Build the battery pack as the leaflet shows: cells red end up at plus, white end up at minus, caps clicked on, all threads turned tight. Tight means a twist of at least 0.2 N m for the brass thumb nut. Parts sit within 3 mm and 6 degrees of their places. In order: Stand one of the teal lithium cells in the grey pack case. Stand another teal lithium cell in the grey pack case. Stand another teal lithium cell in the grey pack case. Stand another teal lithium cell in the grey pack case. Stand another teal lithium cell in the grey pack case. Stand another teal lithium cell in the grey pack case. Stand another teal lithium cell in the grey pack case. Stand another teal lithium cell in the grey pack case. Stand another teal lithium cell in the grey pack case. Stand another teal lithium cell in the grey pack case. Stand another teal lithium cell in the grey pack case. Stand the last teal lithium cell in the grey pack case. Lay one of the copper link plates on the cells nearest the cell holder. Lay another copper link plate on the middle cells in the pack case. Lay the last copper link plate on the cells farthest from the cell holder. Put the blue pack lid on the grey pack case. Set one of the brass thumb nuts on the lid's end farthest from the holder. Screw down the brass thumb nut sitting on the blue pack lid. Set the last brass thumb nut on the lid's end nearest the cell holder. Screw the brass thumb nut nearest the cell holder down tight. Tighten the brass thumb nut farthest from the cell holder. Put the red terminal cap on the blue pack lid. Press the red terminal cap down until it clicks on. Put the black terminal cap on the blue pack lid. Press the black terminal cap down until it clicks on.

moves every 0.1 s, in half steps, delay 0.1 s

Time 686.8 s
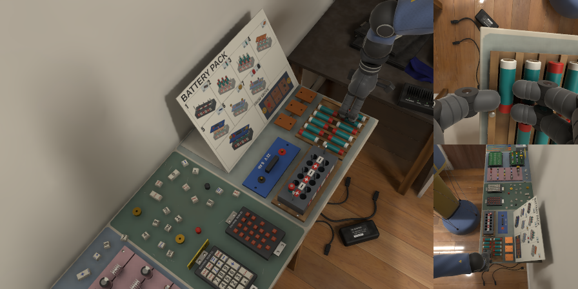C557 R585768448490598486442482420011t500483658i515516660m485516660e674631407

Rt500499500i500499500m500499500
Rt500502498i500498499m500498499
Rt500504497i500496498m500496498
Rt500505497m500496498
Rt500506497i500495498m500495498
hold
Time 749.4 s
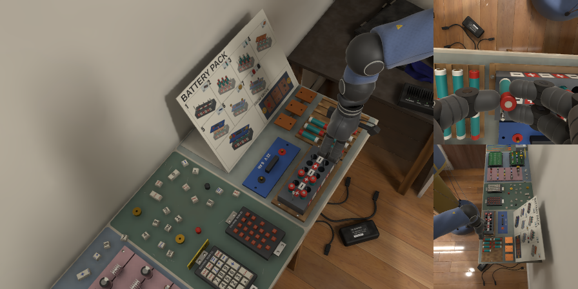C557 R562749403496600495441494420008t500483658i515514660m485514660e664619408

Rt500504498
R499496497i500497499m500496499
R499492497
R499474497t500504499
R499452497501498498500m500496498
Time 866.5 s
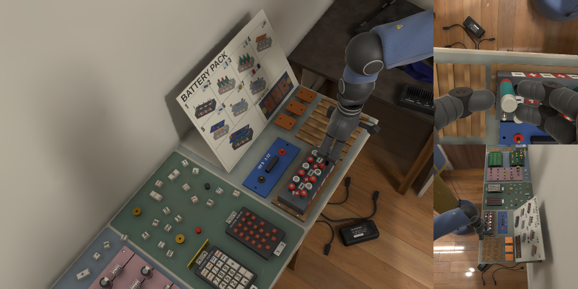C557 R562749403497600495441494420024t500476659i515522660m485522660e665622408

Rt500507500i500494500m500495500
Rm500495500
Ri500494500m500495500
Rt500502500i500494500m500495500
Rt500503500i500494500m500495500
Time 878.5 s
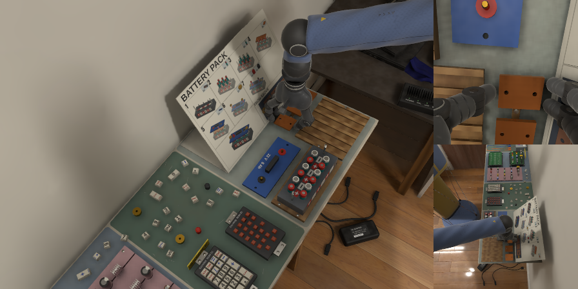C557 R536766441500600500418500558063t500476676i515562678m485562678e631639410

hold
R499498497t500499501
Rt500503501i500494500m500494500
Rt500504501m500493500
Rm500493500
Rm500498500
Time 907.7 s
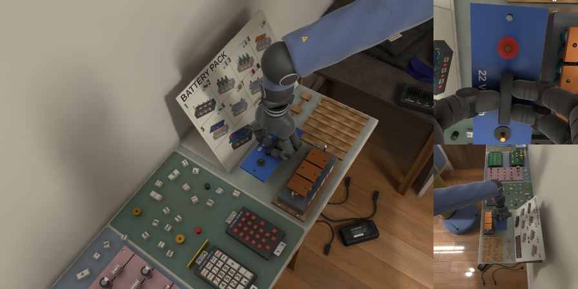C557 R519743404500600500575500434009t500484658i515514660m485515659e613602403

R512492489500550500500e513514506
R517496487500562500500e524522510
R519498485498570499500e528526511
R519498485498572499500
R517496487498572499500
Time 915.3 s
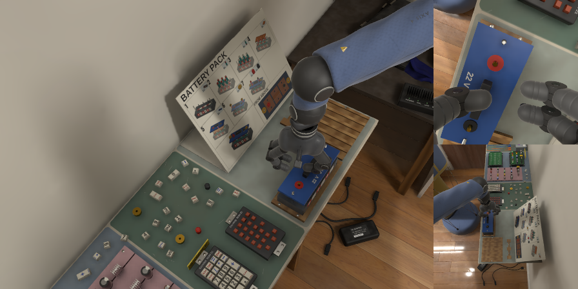C557 R531742387498600501403498524031t500472659i515526660m485525660e631615408

R437504480499436504500e447496494
R438508482499438504500
R438518482501438504500
R442530484501440504500
R447536487501448503500
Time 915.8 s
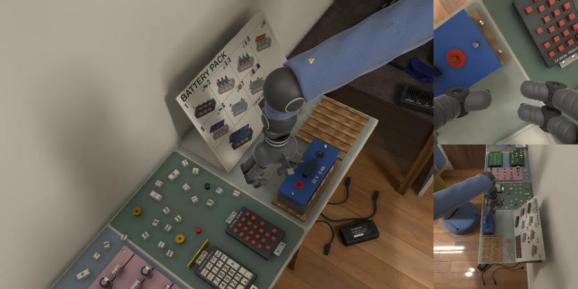C557 R513747382495600497409495459031t500472659i515526660m485525660e612616405

R457534488499458502500e452514491
R470530490499468502500
R481518494501482503500
R493506496501494503500
hold
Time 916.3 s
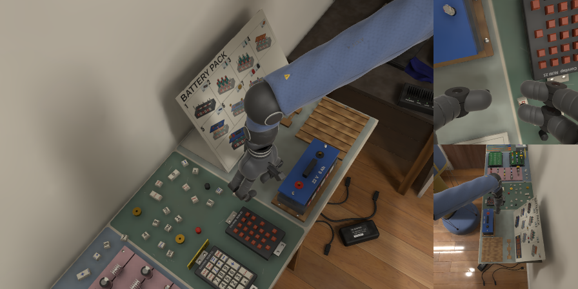C557 R505754380495600496422493438031t500472659i515526660m485525660e604618404

R501498496500500500500
hold
B501502505
B504509518
B507517535
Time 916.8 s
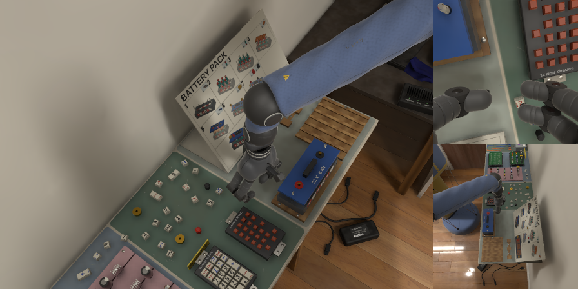C557 R501754378494600496424493436031t500472659i515526660m485525660e598618404

B508524549
B509528557
B510529558
B509525551
B507518538
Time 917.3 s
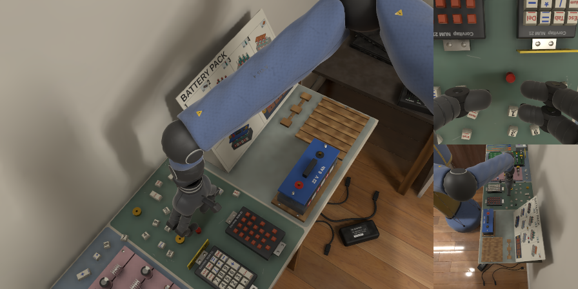C557 R457755354496600495438494422031t500472659i515526660m485525660e548618399

B504509520
R506496502
hold
hold
hold
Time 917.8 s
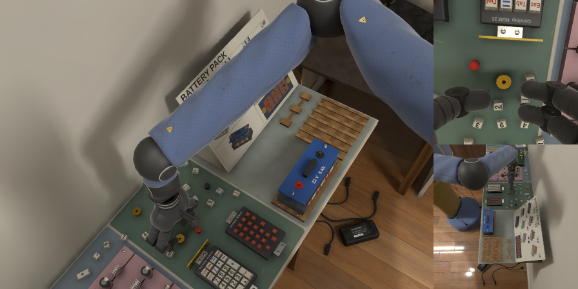C557 R451754349496600495441493420031t500472659i515526660m485525660e540618397

hold
hold
hold
hold
R503510499
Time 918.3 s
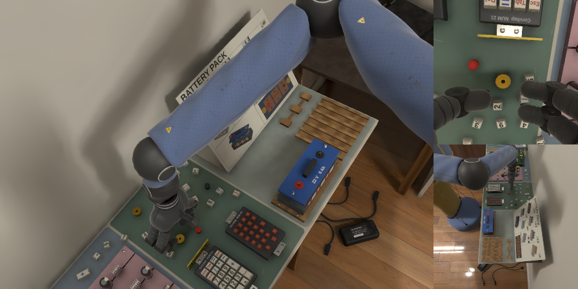C557 R451755349496600495441493420031t500472659i515526660m485525660e540618397

R503524499
R503528499
R501522498
R499510496
hold
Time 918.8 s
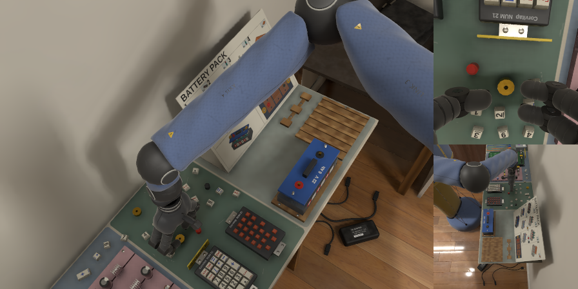C557 R451761350496600494441493420031t500472659i515526660m485525660e540623398

hold
R501498498
R501502498
R498520499
R496538499
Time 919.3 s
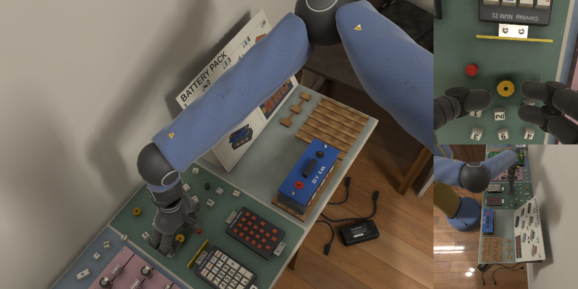C557 R451763350496600495441493420031t500472659i515526660m485525660e539624397

R496540499e490530497
R498530499e494520498
R501516498
hold
hold
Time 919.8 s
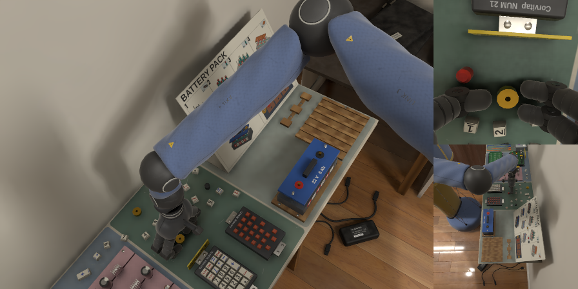C557 R451770350496600494441493420031t500472659i515526660m485525660e538629397

Rt500506500i500495500m500496500
Rt500507500m500495500
Ri500495500m500495500
Rt500503500i500495500m500495500
Rt500502500i500495500m500495500
Rt500502500i500495500m500495500
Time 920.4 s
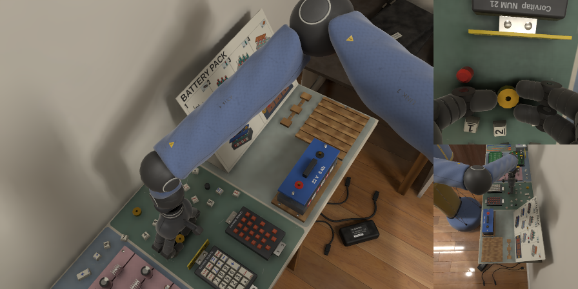C557 R451770350496600494441493420019t500479659i515520660m485520660e538629397

Rt500498500i500499500m500499500
Rt500501498i500498498m500499499
Rt500505497i500496497m500497498
Rt500507496i500495497m500495497
R499494496
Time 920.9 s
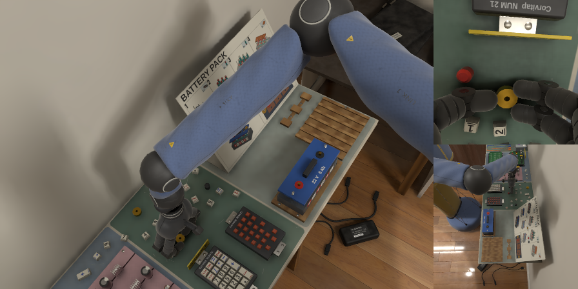C557 R451770350496600494441493420015t500480658i515518660m485517660e538629397

R501474496t500507497i500494497m500494497
R504452499500498500500
R518448504500486500500
R536456507500474500500e526458510
R555466511503462499500
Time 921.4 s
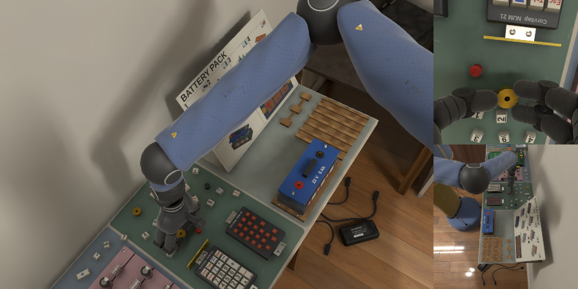C557 R454761351496600494447493416015t500480658i515518660m485517660e541623398

R566470517503452499500
R572474517501448498500
R576472520503446499500
R577472521503446499500e554456515
R576470518503446499500e551452510
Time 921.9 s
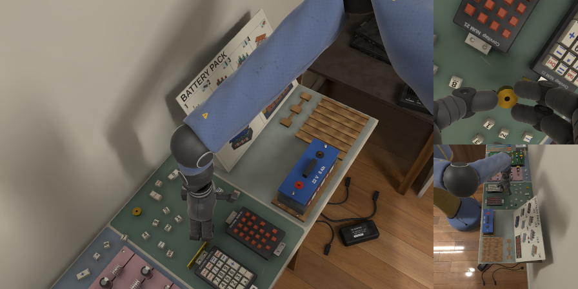C557 R475753357499600495496495400015t500480658i515518660m485517660e557608404

R576472518503446499500e557456512
R576472518503446499500e558460510
R576472518503446499500e561466511
R578472519503446499500e579496523
R577472521503446499500e585500523
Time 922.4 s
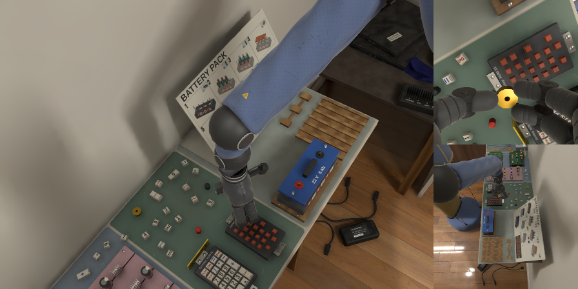C557 R497745363500600498547498412015t500480658i515518660m485517660e575598408

R578472519503446499500e581490515
R576472518503444499500e589506518
R574472517502444501500e599512519
R574474517502448501500
R570474516503452499500e588502507
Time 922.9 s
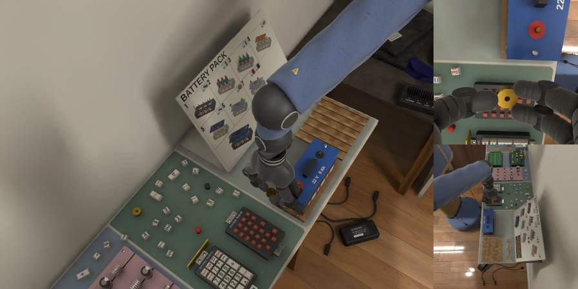C557 R518739369499600499585500447015t500480658i515518660m485517660e601597412

R561478513501458498500e585522508
R547484511500466500500e570518504
R529498507500478500500e541516503
R516510501501488498500e518514504
R505508497501494498500
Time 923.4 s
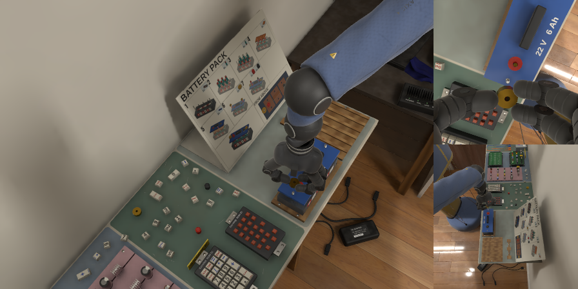C557 R530737372499600500596500473015t500480658i515518660m485517660e615601413

Rt500506498i500493497
hold
hold
R499520496
R497540495
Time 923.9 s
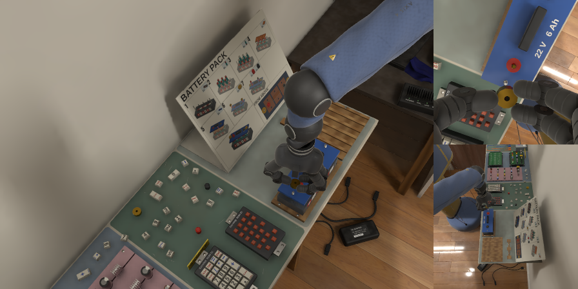C557 R530738372500600500596500473015t500480658i515517660m485517660e615601413

R497544497502500501500e496552511
R497536497e506562513
R499524496e510546509
R499514496
R499506497
